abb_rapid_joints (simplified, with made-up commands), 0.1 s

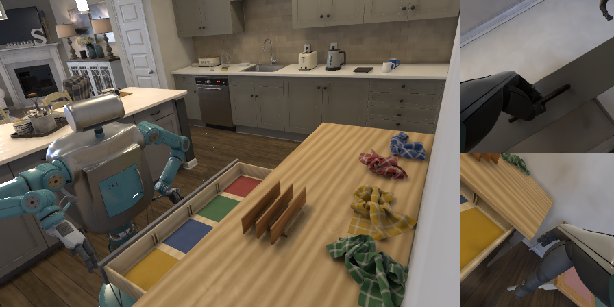R joints 6 94 14 134 -108 68 -131, 441 -350 984, 0 0 -100, 100 0 0, 96, tips 15 -12 123, 21 106 124, 4 106 125. L joints -9 59 -70 118 -110 -75 135, 278 202 771, 81 -28 -52, -54 0 -84, 0, tips 16 -41 123, 22 -52 125, 5 -47 122. Torso joints 233. Base. Camera 1265 -598 1616, -56 71 -43, 81 58 -11
T_ROB_R: MoveAbsJ [6.4,94.4,13.6,133.7,-107.9,67.6,-130.5], v10, fine, tool0;
T_ROB_R: g_MoveTo 96.0;
T_ROB_R: Set_thumb [15.0,-12.0,123.1];
T_ROB_R: Set_index [21.2,105.6,124.3];
T_ROB_R: Set_middle [4.0,106.3,125.3];
T_ROB_L: MoveAbsJ [-9.0,59.1,-69.9,117.8,-109.7,-75.2,135.1], v10, fine, tool0;
T_ROB_L: g_MoveTo 0.0;
T_ROB_L: Set_thumb [15.8,-40.9,123.0];
T_ROB_L: Set_index [21.6,-51.9,124.9];
T_ROB_L: Set_middle [5.1,-47.3,121.8];
Set_torso [232.6];
Set_base [0.0,0.0,0.0];

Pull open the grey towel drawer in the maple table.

T_ROB_R: MoveAbsJ [6.7,93.9,13.6,133.8,-108.0,68.1,-130.8], v20, fine, tool0;
T_ROB_L: MoveAbsJ [-10.0,59.2,-70.4,118.3,-110.7,-76.0,134.6], v40, fine, tool0;
T_ROB_L: Set_thumb [18.7,-63.7,112.8];
T_ROB_L: Set_index [19.3,-34.7,116.7];
T_ROB_L: Set_middle [5.1,-45.4,120.6];
Set_base [0.1,0.2,0.0];
